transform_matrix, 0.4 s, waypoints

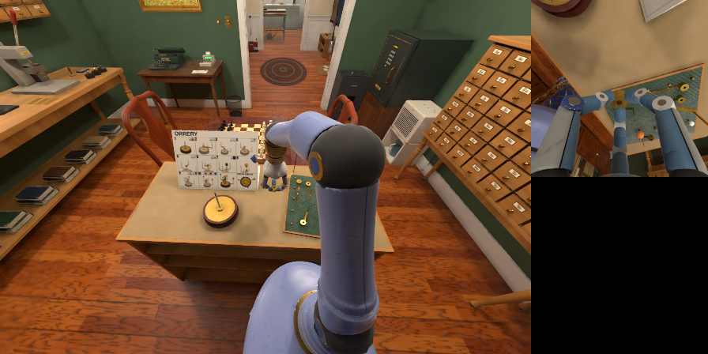R 485 146 176, 0 -1 -100, 58 -81 1, 18, tips 0 -17 146, 14 9 146, -15 10 146. Base. Camera 19 156 740, 68 4 -74, 6 -100 0
matrix: 0.813 0.583 -0.003 0.485 0.583 -0.813 -0.009 0.146 -0.008 0.005 -1.000 0.176; gripper: 0.018; thumb: 0.000 -0.017 0.146; index: 0.014 0.009 0.146; middle: -0.015 0.010 0.146
base: 0.000 0.000 0.000

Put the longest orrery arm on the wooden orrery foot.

matrix: 0.954 0.300 -0.006 0.463 0.300 -0.954 -0.001 0.309 -0.007 -0.001 -1.000 0.214; gripper: 0.003; thumb: 0.000 0.003 0.135; index: -0.010 -0.006 0.129; middle: 0.011 -0.007 0.129
